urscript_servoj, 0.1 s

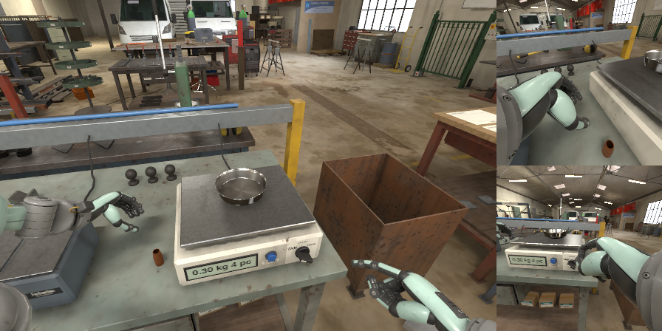R joints 43 52 -66 125 -130 25 -134, 438 -14 137, -6 67 -74, 79 49 37, 0, tips 33 78 95, 29 110 121, 6 40 64, -10 38 59. L joints 64 117 -102 121 -1 -12 133, 355 552 116, 42 -33 -85, -74 -66 -11, 42, tips 15 -19 124, 21 -75 125, 4 -75 125, -12 -76 122. Torso joints 492. Camera 125 48 578, 71 45 -54, 53 -85 -1
servoj([0.7527, 0.8998, -1.1569, 2.1779, -2.2691, 0.4330, -2.3454]) # right
rq_move(255) # right
set_thumb([0.033, 0.078, 0.095]) # right
set_index([0.029, 0.110, 0.121]) # right
set_middle([0.006, 0.040, 0.064]) # right
set_ring([-0.010, 0.038, 0.059]) # right
servoj([1.1210, 2.0470, -1.7829, 2.1105, -0.0192, -0.2108, 2.3127]) # left
rq_move(144) # left
set_thumb([0.015, -0.019, 0.124]) # left
set_index([0.021, -0.075, 0.125]) # left
set_middle([0.004, -0.075, 0.125]) # left
set_ring([-0.012, -0.076, 0.122]) # left
set_torso([0.492])

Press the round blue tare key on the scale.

servoj([0.7270, 0.8097, -1.2503, 2.0509, -2.2992, 0.2941, -2.5122]) # right
set_thumb([0.033, 0.078, 0.094]) # right
set_middle([0.006, 0.041, 0.064]) # right
servoj([1.0873, 2.0654, -1.8129, 2.2018, 0.0469, -0.3113, 2.3673]) # left
set_ring([-0.012, -0.076, 0.121]) # left
